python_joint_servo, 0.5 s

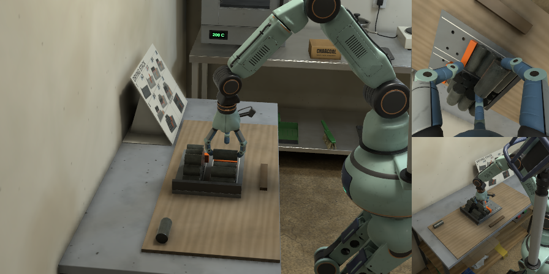R joints -11 27 104 -15 44 -68, 467 55 130, 0 -15 -99, 0 99 -15, 80, tips 0 -43 146, 46 24 146, -45 23 146. Torso joints 279. Base. Camera 374 1714 993, 9 -89 -44, -99 -10 2
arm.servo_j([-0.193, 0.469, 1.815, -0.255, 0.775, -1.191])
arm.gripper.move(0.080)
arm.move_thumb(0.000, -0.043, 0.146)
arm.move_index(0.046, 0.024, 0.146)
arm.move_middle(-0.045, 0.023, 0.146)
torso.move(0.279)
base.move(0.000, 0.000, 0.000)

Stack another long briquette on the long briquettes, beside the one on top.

arm.servo_j([-0.198, 0.542, 1.822, -0.280, 0.697, -1.161])
arm.gripper.move(0.066)
arm.move_index(0.037, 0.022, 0.146)
arm.move_middle(-0.037, 0.021, 0.146)
